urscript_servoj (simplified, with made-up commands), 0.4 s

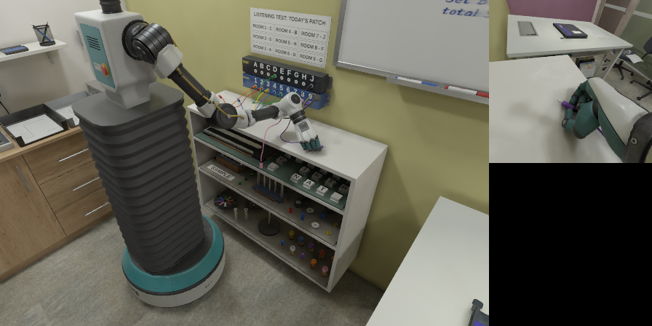R joints 24 23 58 -26 -86 134, 446 -575 856, 31 -33 -89, -67 -74 4, 3, tips 19 33 105, 19 57 108, 6 43 74, -10 40 66, -21 39 59. Torso joints 413. Base. Camera -524 -1075 1549, 59 56 -58, 67 -74 -3
servoj([0.4119, 0.3957, 1.0207, -0.4515, -1.5094, 2.3311])
rq_move(248)
set_thumb([0.019, 0.033, 0.105])
set_index([0.019, 0.057, 0.108])
set_middle([0.006, 0.043, 0.074])
set_ring([-0.010, 0.040, 0.066])
set_little([-0.021, 0.039, 0.059])
set_torso([0.413])
set_base([0.000, 0.000, 0.0000])

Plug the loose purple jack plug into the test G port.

servoj([0.4117, 0.3941, 1.0105, -0.4539, -1.5049, 2.3317])
rq_move(255)
set_thumb([0.019, 0.042, 0.102])
set_index([0.021, 0.050, 0.103])
set_middle([0.006, 0.044, 0.069])
set_ring([-0.010, 0.040, 0.061])
set_little([-0.020, 0.040, 0.055])
set_base([0.000, 0.000, -0.0001])
